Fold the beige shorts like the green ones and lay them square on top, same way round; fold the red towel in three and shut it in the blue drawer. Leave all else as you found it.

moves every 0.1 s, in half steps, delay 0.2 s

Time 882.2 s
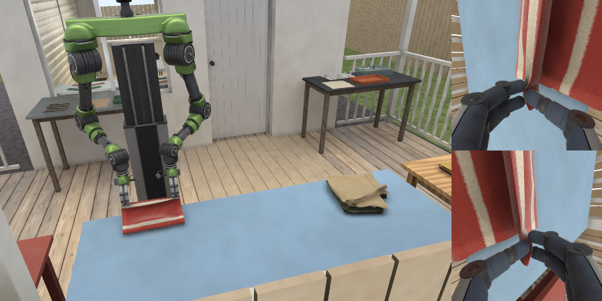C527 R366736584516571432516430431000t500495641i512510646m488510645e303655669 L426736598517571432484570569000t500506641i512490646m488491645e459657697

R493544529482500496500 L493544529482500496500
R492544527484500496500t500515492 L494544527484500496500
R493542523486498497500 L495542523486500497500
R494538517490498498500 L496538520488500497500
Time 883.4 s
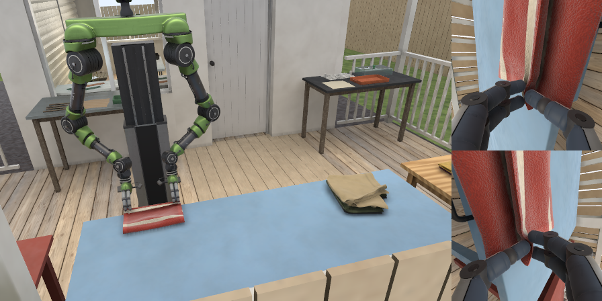C527 R364751593519556419513417445000t500496641i512510646m488510645e292654657 L424751608519556419488583554000t500506641i512490646m488491646e471657688

hold
hold
R500500498
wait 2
L500500498
hold
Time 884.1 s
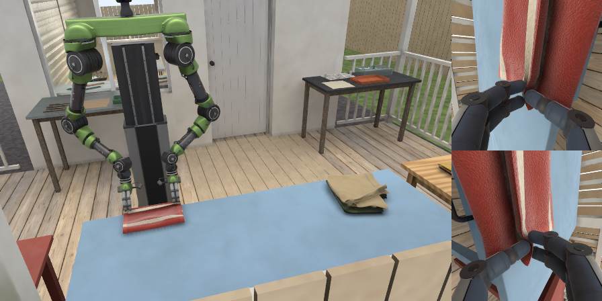C527 R364751593519556419513417445000t500496641i512510646m488510645e292654657 L424751608519556419487583555000t500506641i512490646m488491646e471657688

hold
hold
R500498500498500500500t500513494i500484493m500485494 L500498500498500500500t500485492i500517492m500516492
R500496498496500499500t500510495i500486494m500487495 L500496500496500499500t500488495i500514494m500513494
Rt500506498i500490496m500491496 L500494500t500493498i500510496m500509496
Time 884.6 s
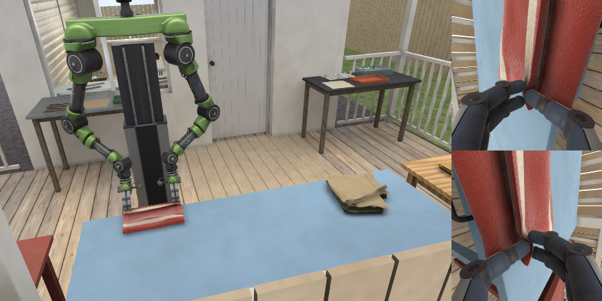C527 R364751593519556419513417445000t500496641i512510646m488510645e293654657 L424751607519556419487583555000t500506641i512490646m488491646e470657688

R498494498494500499500t500495502i500500499m500500499 L502494498496500499500t500504502i500501499m500500499
R500494498t500488504i500506500m500506500 L502492498496500499500t500511503i500494500m500493500
R500494498494500499500t500487505i500506501m500506501 L502492498494500499500t500510503m500493501
R500494498t500487503i500509501m500509501 L500492498t500511502i500490501m500490501
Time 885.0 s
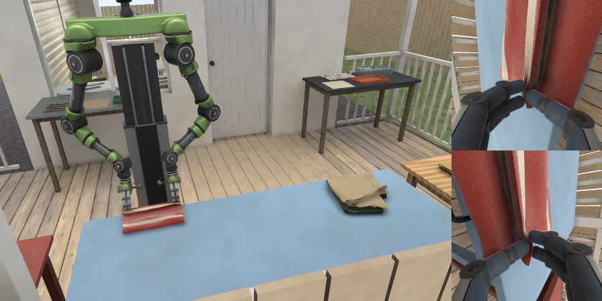C527 R364751593519555418512416447000t500495641i512511646m488511646e292654657 L424751607519555418488584553000t500507643i512490646m488491646e471657688

R500492498494500499500t500493501i500506501m500505501 L498494498494500499500t500506501i500494501m500494501
R500492498494500499500t500494500i500506500m500506500 L498494498494500499500t500506500i500494500m500494500
R500492498494500499500t500497500 L500494498t500504500i500496500m500496500
R500494498494500499500t500496500i500505500m500505500 L500494498494500499500t500505500i500495500m500495500
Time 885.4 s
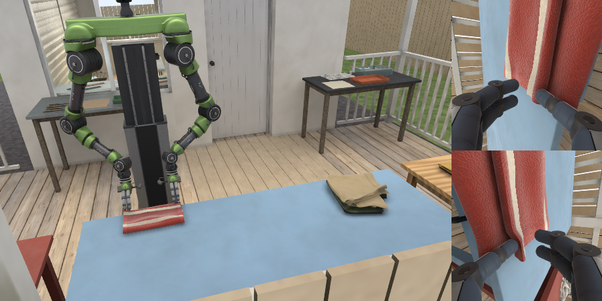C527 R364750592519552417512415449023t500479646i512519647m488519647e291654656 L424749607519552417488585551022t500520645i512481647m488481647e472656688

R500494498t500497500 L500492498t500504500i500496500m500496500
R500494498496500499500t500495500i500505500m500505500 L500492498494500499500t500505500i500495500m500495500
R500492498496500499500 L500492498m500496500
R500492500494500499500t500495500i500505500m500505500 L500494498494500499500t500505500i500495500m500495500
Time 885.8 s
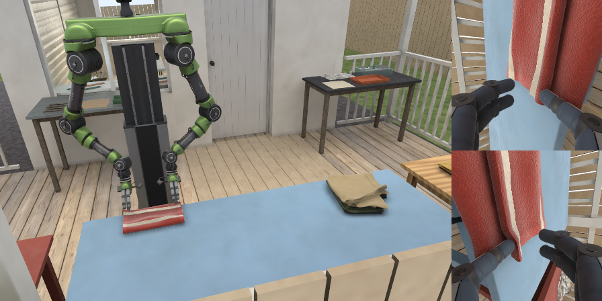C527 R364749592520550415511413452032t500475646i512524647m488524647e291654654 L424748606520550415489587548033t500526645i512476647m488476647e473656687

R500492500 L500494498m500496500
R500496500496500499500
L500496500
hold
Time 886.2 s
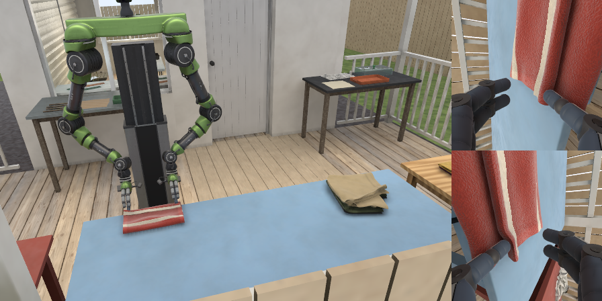C527 R364747592520547414511412454042t500470646i512529647m488529647e290654653 L425747606520547414489588546043t500531645i512471647m488471647e473656686

hold
hold
R500498502504500501500t500499500i500501500m500501500 L500498502504500501500i500499500m500499500
R501496504508500502500t500498500i500502500m500502500 L497498503508500502500t500502500i500498500m500498500
R500492508514500503500 L496494507514500503500
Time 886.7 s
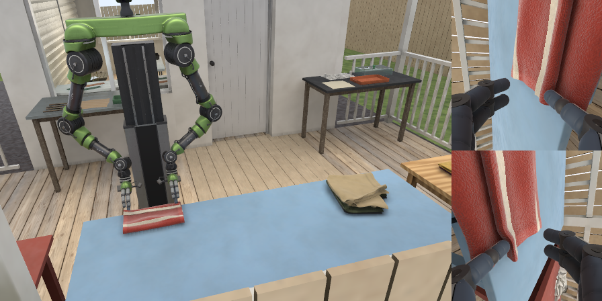C527 R364747591520547414511412454043t500469646i512530647m488530647e290654653 L425747606520547414490588546044t500531645i512470647m488470647e474656686

R502490511520500504500t500497500i500503500m500503500 L494494509520500504500t500503500i500497500m500497500
R501490513527500506500 L494490509525500506500
R503490513531502507500t500497500i500504500m500504500 L492490508531500509500t500503500i500496500m500497500
R505490513535500508500 L492490508535500510500i500497500
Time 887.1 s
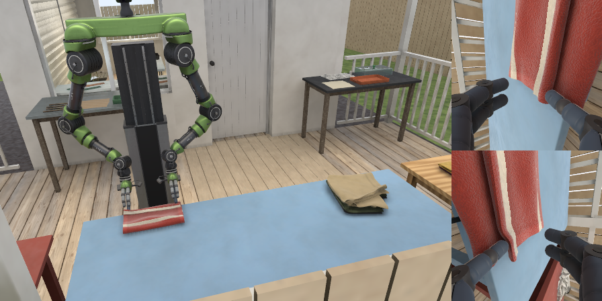C527 R364747592520551416512414451046t500468646i512531647m488531647e290653655 L424747607520551416489586550047t500533645i512469647m488469647e473656688

R506490510537500508500t500497500i500504500m500504500 L492492506537500510500t500504500i500496500m500496500
R509492506537500508500t500497500 L491494502537500508500t500503500m500497500
R510494502537500508500t500496500i500503500m500503500 L492496498537500508500t500504500i500496500m500496500
R510496500537500508500m500503500 L492496492537500510500
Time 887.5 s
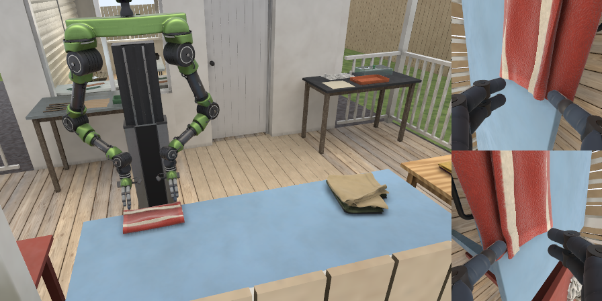C527 R364746595517566427515425436054t500464646i512535647m488535647e293653662 L423746608517566427485575564054t500536645i512465647m488465647e469656693

R509498496537500508500t500496500i500504500m500504500 L492498490537500510500t500503500i500497500m500496500
R510500492537500508500i500503500 L492500488537500510500
R512500491537500508500t500496500i500504500m500504500 L493500486537500508500t500504500i500497500m500496500
R512502491539500509500 L495502485537500508500t500503500i500497500
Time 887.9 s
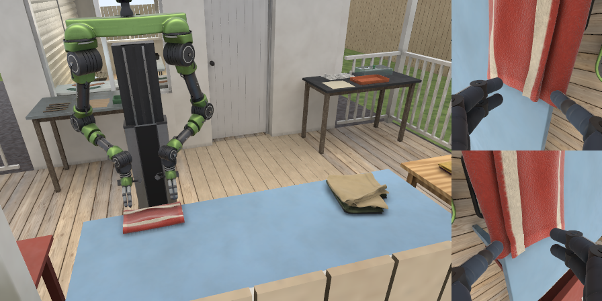C527 R366745595513580441518440422061t500460646i512538647m488539647e301656665 L422745608513580441482560578062t500540645i512461647m488461647e460658695

R512504491539500509500t500497500i500503500m500503500 L496504483537500508500t500503500i500496500m500497500
R511506488539500509500 L496504481537500508500t500502500
R511506486537500508500t500498500i500503500m500503500 L496506481537500508500t500503500i500497500m500497500
R512508484537500508500m500502500 L497508479537500508500t500502500m500498500
